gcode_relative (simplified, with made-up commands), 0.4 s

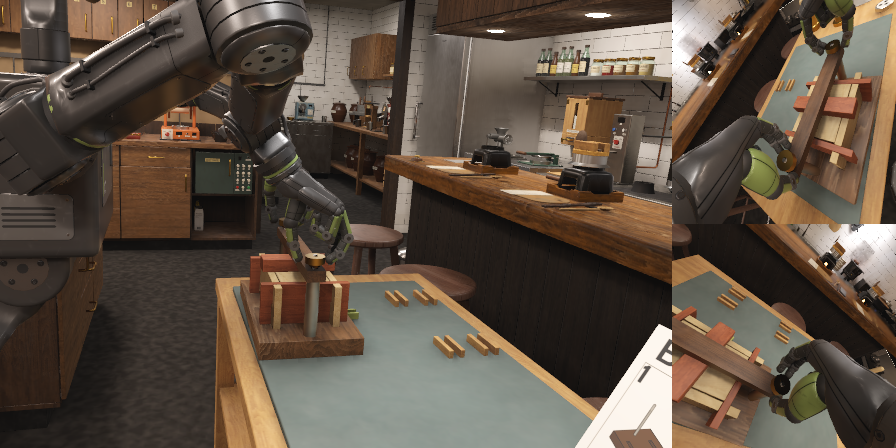R 409 -121 176, 0 1 -100, 100 -8 -1, 34, tips 15 22 124, 24 72 126, 6 71 125, -10 43 56, -22 42 51. L 417 133 175, -1 1 -100, -75 66 2, 35, tips 15 -22 124, 24 -71 125, 7 -72 125, -10 -42 63, -22 -40 57. Base. Camera 179 -949 422, 29 93 -22, 96 -29 7

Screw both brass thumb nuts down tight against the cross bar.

T1 G91 G1 X0.3 Y-0.6 Z-0.1 A-0.2 B-0.3 C34.4 S34.1
T1 M100 (index) -0.9 0.7 0.1
T1 M100 (ring) 0.3 -1.6 6.0
T1 M100 (little) 0.6 -2.2 5.1
T2 G91 G1 X0.6 Y-1.5 Z0.4 A-0.1 B-0.2 C34.3 S34.5
T2 M100 (ring) 0.0 0.5 1.0
T2 M100 (little) -0.5 -0.1 1.4
